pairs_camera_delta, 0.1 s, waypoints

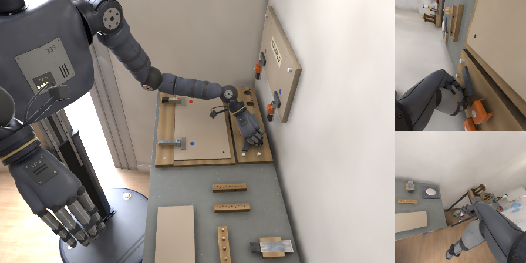R -215 139 537, 1 69 72, 77 45 -45, 96, tips 15 -12 123, 21 106 124, 4 106 125, -13 107 122, -28 104 102. L 243 37 1202, 66 50 56, -3 -72 69, 13, tips 15 -28 124, 15 -67 125, 7 -44 74, -10 -40 66, -21 -39 60. Base. Camera 1783, -1 -69 -72

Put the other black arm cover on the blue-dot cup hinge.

R: position x=+0 y=+0 z=+1 | L: position x=+0 y=+0 z=+0 grip=-13 thumb thumb_x=+1 thumb_y=-14 thumb_z=-4 index index_x=+2 index_y=+15 index_z=-4 middle middle_x=+0 middle_y=+0 middle_z=-3 ring ring_x=+0 ring_y=+0 ring_z=-3 little little_x=+1 little_y=+0 little_z=-3
